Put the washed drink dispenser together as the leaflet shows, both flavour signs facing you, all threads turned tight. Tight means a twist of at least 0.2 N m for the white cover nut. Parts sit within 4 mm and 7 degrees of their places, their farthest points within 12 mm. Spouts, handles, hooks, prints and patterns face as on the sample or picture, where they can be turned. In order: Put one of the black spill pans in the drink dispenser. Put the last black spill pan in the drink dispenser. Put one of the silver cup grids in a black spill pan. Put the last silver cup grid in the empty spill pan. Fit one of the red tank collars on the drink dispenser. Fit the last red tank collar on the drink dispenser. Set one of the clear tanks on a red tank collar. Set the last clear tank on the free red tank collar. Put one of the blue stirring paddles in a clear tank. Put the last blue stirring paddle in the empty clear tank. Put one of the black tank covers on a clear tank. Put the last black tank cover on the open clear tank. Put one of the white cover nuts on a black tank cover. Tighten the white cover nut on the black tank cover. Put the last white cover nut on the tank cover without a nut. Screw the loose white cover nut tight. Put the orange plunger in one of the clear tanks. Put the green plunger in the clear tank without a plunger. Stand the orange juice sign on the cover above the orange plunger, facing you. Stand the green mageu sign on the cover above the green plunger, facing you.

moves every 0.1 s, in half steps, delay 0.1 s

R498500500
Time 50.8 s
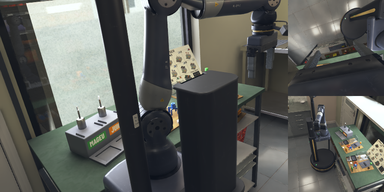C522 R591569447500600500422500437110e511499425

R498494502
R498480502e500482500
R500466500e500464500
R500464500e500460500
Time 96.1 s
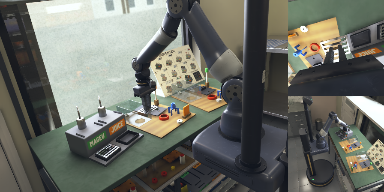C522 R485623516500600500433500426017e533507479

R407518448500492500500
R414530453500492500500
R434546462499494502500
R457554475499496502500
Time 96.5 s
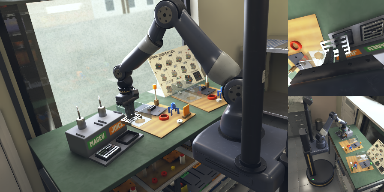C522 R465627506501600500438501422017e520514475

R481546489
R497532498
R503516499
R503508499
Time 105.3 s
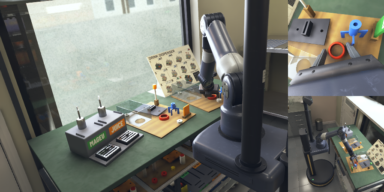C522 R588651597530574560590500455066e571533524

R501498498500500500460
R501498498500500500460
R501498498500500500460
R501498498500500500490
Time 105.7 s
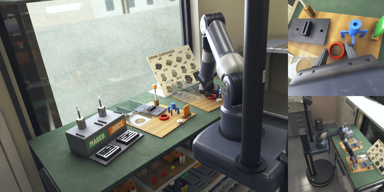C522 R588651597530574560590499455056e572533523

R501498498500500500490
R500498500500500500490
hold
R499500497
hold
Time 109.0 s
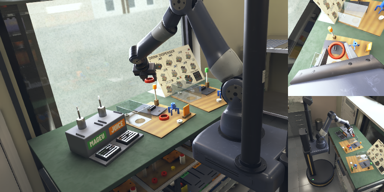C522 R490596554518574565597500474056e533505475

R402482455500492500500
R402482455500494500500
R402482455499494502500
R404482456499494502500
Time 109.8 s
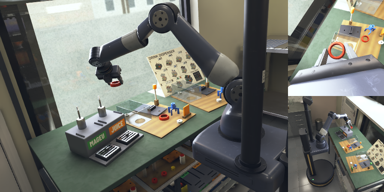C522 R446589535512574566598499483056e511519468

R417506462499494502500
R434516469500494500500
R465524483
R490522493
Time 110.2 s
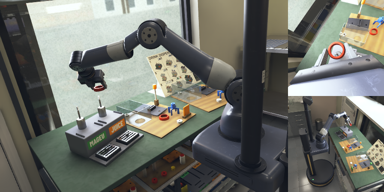C522 R429591527509574566599499487056e502529466

R503516499
R504508501
hold
hold
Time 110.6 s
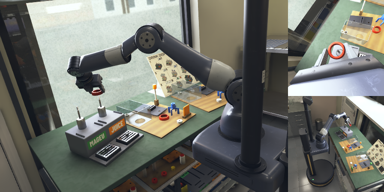C522 R428595527509574566599500487056e502530466

R503498499
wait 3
R504498501
R506498502
hold
hold
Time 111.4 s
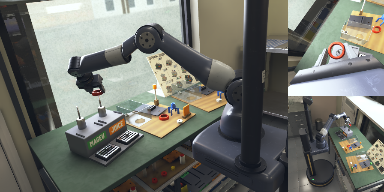C522 R429595527509574566599500487056e502530466

R503496499
hold
R503508499
R503526499
R503544499
R503560499
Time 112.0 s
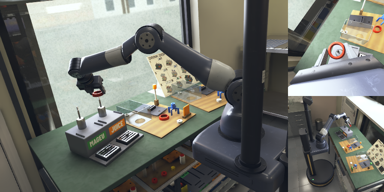C522 R429599527509574566599500487056e501532466

R503564499
R503552499
R503538499
R503528499
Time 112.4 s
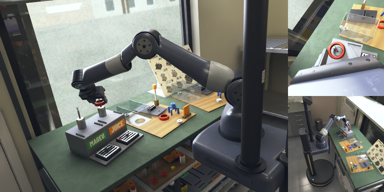C522 R429610527509574566599499487056e498536467

R504528501
R504536501499500502500
R503540499
R503540499
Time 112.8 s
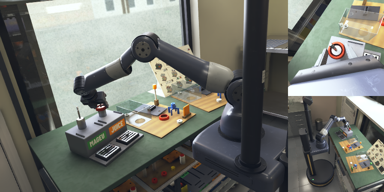C522 R429617527509574566599500487056e497538467

R503534499
R503528499
R503526499
R503524499
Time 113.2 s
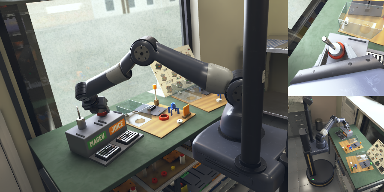C522 R429624527509574566599500487056e495542468

R503518499
hold
hold
R503504499
R503498499499500502510
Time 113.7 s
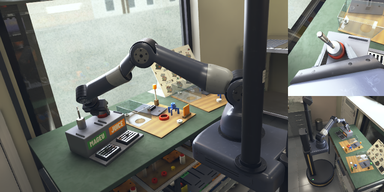C522 R429626527509574567599500487056e495543468

hold
R503496499
hold
R503494499500500500500
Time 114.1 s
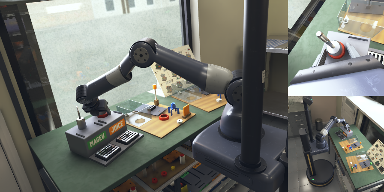C522 R429626527509574566599500487066e495543468

R503480499
R503460499
R503436499
R503418499
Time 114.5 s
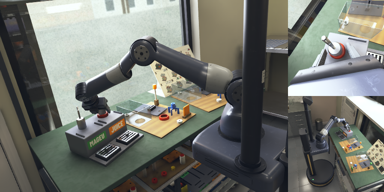C522 R429620527509574566599500487066e497539467

R504402501
R508396503
R523396506
R541404511500500500505
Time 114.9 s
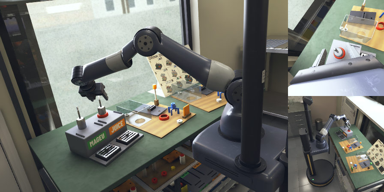C522 R430600527509574566599500487066e503529466

R565430518
R586462523500498500500
R597496525
R601520526
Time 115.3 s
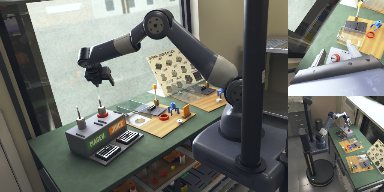C522 R445587531508574566599500488071e516514466

R597536525
R592542525500500500500
R594546526500498500500
R594548526
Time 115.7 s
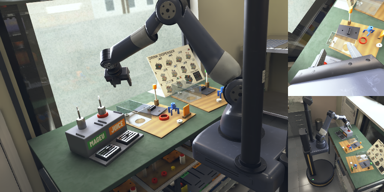C522 R462594536507574567599500488071e524508468

R592546525
R593548523
R591550523500498500500
R586556523
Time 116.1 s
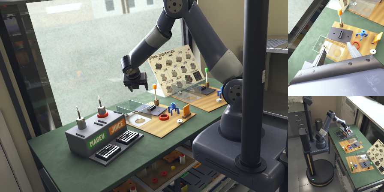C522 R482605541507574567599501489071e531505471

R580562521
R574570519
R566582516501500498500
R553586512
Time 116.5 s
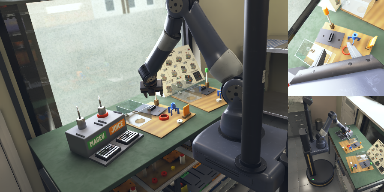C522 R500619546506574567600500490071e533506478

R536584508
R519570504
R509550501
R504530501
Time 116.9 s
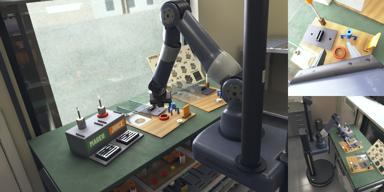C522 R508638548507574567600500490071e526517489

R503514499
R501508498
hold
hold
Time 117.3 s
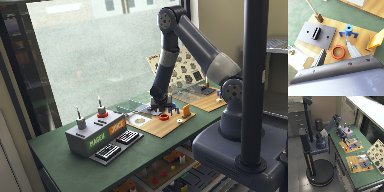C522 R508642548507574567600500490071e524519490

hold
R503514499
R503530499500502500500
R503538499500504500500
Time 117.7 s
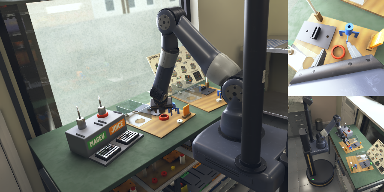C522 R508645548507574567599500490071e523522492

R501536498
R502526501
R503514499
R503506499
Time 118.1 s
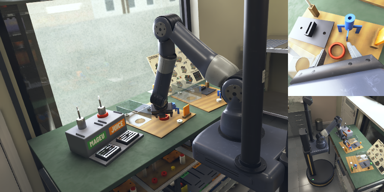C522 R508651548508574567599500489071e520527494

hold
hold
R503498499500500500460
R501498498500500500460
R501498498500500500460
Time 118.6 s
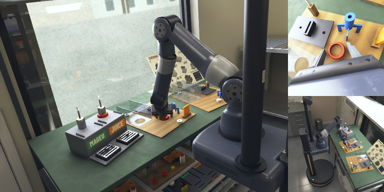C522 R508651548508574567599500489071e519527494

R503498499500500500460
R503498499499500502490
R503498499499500502490
R502498501500500500490
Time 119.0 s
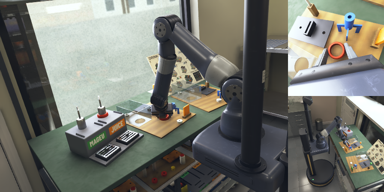C522 R508651548507574567599500489055e520527494

R500500500
R501500498
hold
hold
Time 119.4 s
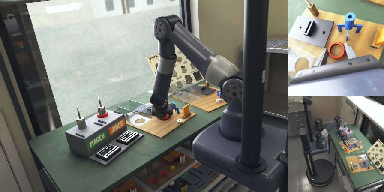C522 R508651548508574567599500489055e520527494

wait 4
R500500500
hold
hold
hold
R501482498
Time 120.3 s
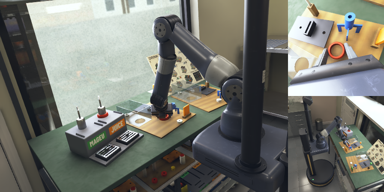C522 R508651548508574567599500489055e519527494

R500460500
R498430499
R493410495
R482400490500498500500
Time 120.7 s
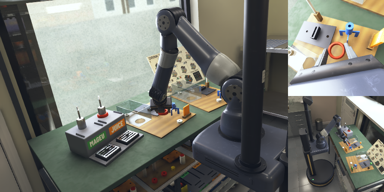C522 R507638548507574567599500489055e526516488

R471400485
R459404479500498500500
R445412474500496500500
R431424467500494500500
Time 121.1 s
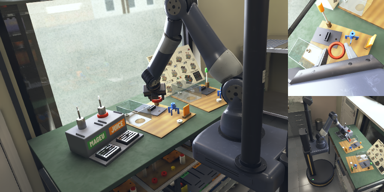C522 R498617543506574567600500491055e533505476

R422438461500494500500
R415450458500494500500
R410462458500494500500
R407468455500494500500
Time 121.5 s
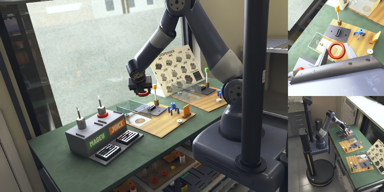C522 R479606535503574567600500495055e531504468

R408470454500492500500
R408472454500492500500
R408474457502494501500
R407472455501494503500
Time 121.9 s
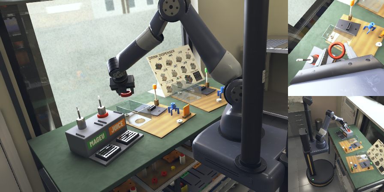C522 R459600525500574567600499500055e523508463

R408472454499492502500
R410472455500492500500
R408472454500492500500
R408472454499494502500
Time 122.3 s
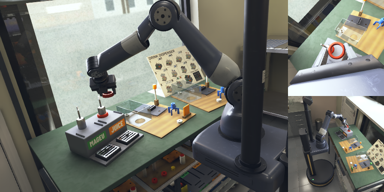C522 R440595516497574567600499505055e516512460

R407474455501494503500
R407478455502492501500
R410484455500492500500
R421496460500494500500
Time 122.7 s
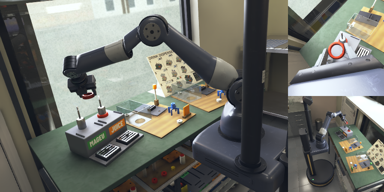C522 R417590505494575566599499511055e502527455

R437508469501494503500
R465518483
R490520493
R501516498500500500500
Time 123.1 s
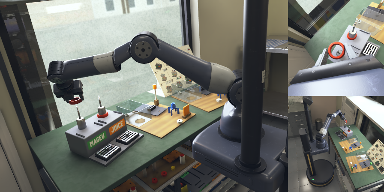C522 R408593501491574566599500513055e496535453

R503508499
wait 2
R504498501
hold
R503502499
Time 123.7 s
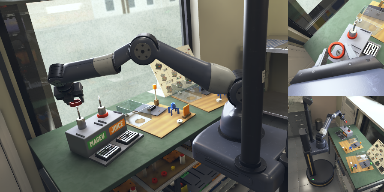C522 R408595500491574566599500513055e495536453

R503516499
R503534499
R503554499
R503562499
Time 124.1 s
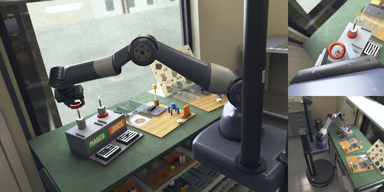C522 R408600500492574566599500513055e494539453

R503558499
R503546499
R503532499
R504526501
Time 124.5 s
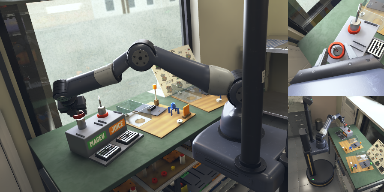C522 R407612500492574566599500513055e492543453

R503530499
R503540499
R503542499
R503536499
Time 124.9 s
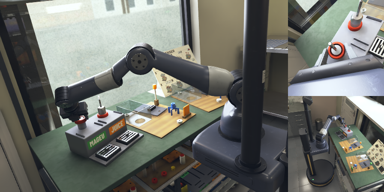C522 R408619501492574567599500513055e491546453

R503530499
R503526499
R503524499
R503520499
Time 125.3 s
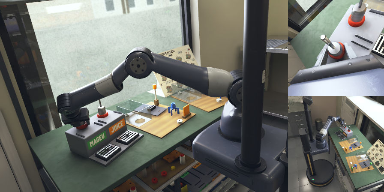C522 R408625501491574567599500513055e490549454

hold
R503510499
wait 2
R503504499
R503500499499500502510
R503498499
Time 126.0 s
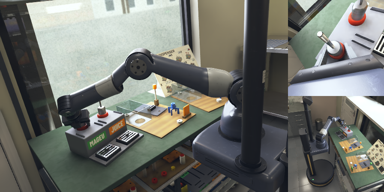C522 R408626501491574567599500513055e490549453

hold
hold
R503494499
R503478499
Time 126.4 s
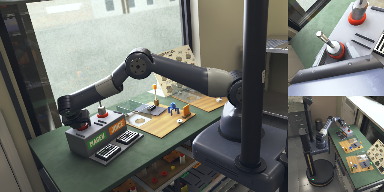C522 R408626500491574567599500513065e490549454

R503458499
R503430499
R503410499
R506394502500504500500
